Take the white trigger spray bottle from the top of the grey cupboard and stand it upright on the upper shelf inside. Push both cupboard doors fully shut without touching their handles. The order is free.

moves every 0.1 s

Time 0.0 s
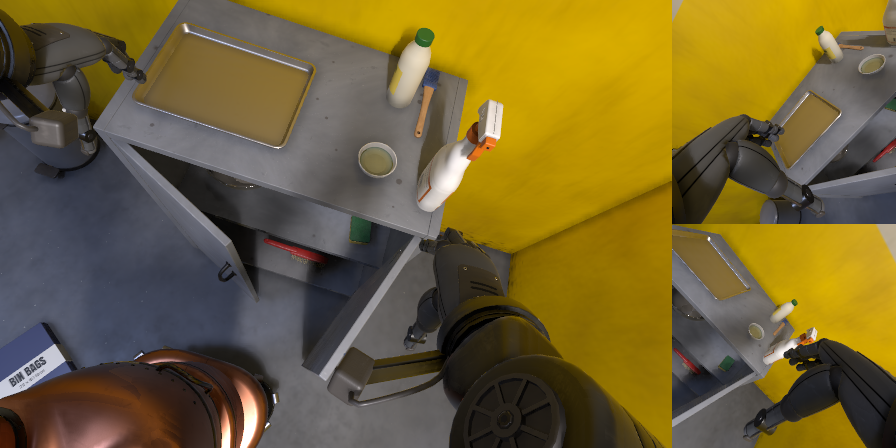C568 R533586265500600501531499595081t513490603i518589604m503590605r489590602e480548181 L451587313500600500470500405081t513510603i518411604m503411605r489410602e380550247

hold
R501501501501501500500
R502503504502502501500
R505505508504505502500
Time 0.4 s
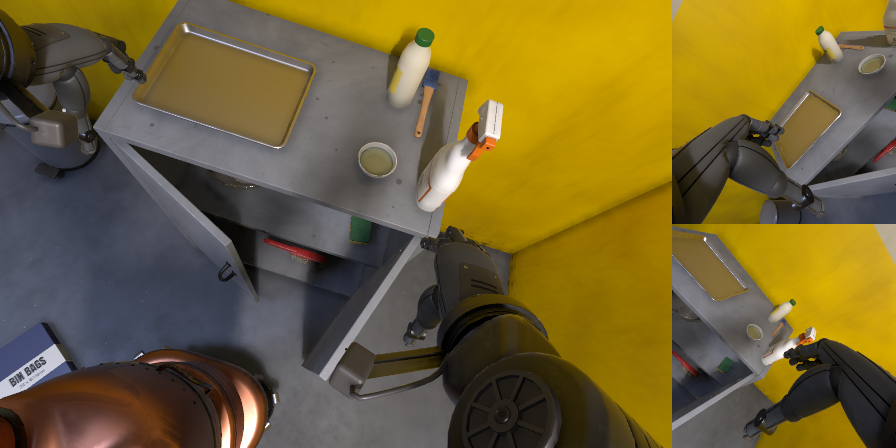C568 R533587266499600503533497594081t513490603i518589604m503590605r489590602e480548181 L451587313500600500470500405081t513510603i518411604m503411605r489410602e380550247

R509509513507509504500
R512511515509512505500
R512513514509513505500
R512513513510513505500
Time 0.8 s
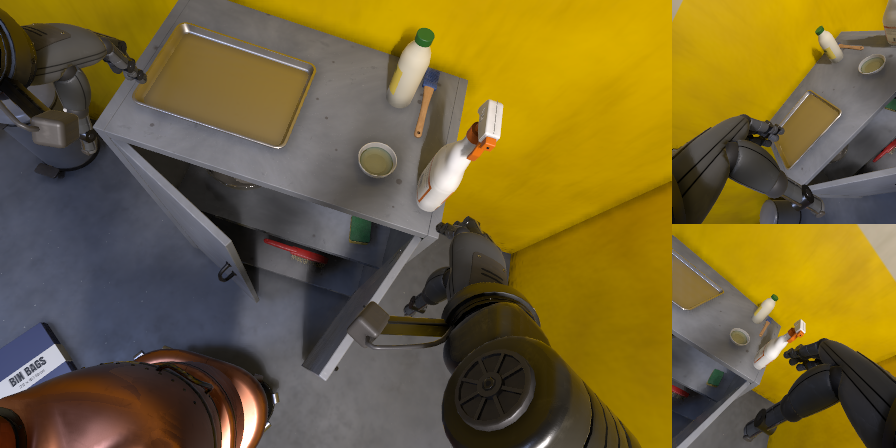C568 R538592273493598517550489586081t513490603i518589604m503590605r489590602e483549183 L452587313500600500470500405081t513510603i518411604m503411605r489410602e380550247

R511513512511514505500
R512513510510514505500
R511513509510513505500i500499500m500499500r500499500
R511513509510513505500
